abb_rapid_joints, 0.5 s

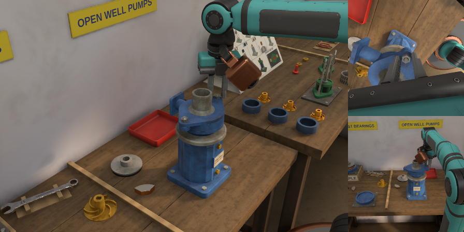R joints 15 -14 110 0 84 -127, 495 -119 996, 0 0 -100, -93 -37 0, 26. Camera 348 779 1480, 25 -81 -53, -96 -29 -1
MoveAbsJ [15.3,-14.2,109.6,-0.2,84.3,-126.9], vmax, fine, tool0;
g_MoveTo 26.0;

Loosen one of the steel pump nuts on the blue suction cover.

MoveAbsJ [15.6,-14.3,109.7,0.3,84.1,-56.9], vmax, fine, tool0;
